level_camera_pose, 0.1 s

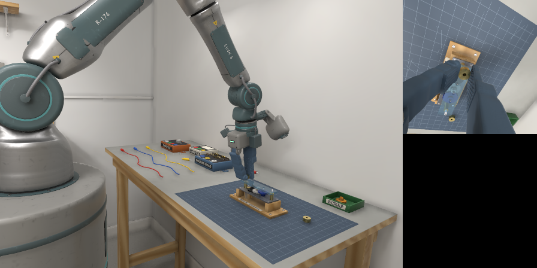R 156 267 823, 13 99 11, 76 -17 63, 17. Base. Camera 344, 1 17 98, 100 -4 0
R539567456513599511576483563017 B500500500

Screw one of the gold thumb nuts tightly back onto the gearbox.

R539567455516599504596483524000
